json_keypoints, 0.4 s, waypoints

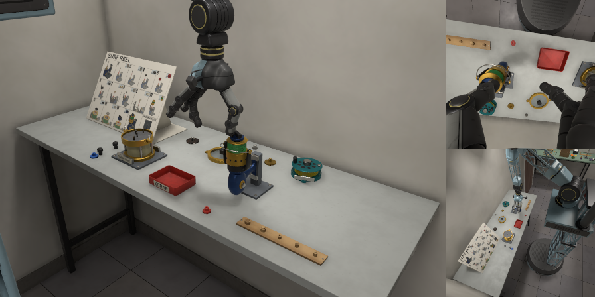R 515 -202 222, -1 0 -100, -7 100 0, 82, tips 0 -55 176, 30 124 157, 0 50 178, -30 123 158. Base. Camera -221 -830 619, 70 56 -44, 63 -78 0
{"arm": {"points": [516.1, -201.8, 342.4, 518.9, -253.0, 222.5, 511.3, -151.4, 222.2], "thumb": [0.0, -55.1, 176.0], "index": [30.3, 124.1, 157.2], "middle": [0.0, 50.1, 178.1], "ring": [-30.3, 123.2, 158.4]}, "base": [0.0, 0.0, 0.000]}

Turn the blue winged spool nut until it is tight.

{"arm": {"points": [544.5, -220.2, 342.3, 547.9, -268.7, 222.3, 539.7, -171.8, 222.3], "thumb": [0.0, -50.2, 176.0], "middle": [0.0, 50.1, 178.5], "ring": [-30.3, 124.9, 157.2]}}
